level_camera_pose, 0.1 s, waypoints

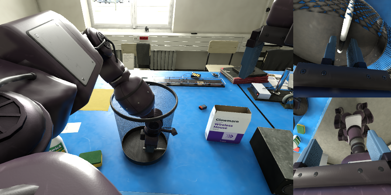R 204 111 209, 0 100 0, 67 0 -74, 94. L 14 612 485, -10 100 0, -5 0 -100, 25. Camera 639, 0 57 82, 100 0 0
R551528302500600500567500426094 L504653371490600500495500400025

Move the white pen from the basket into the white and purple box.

L503656371491600500495500400025
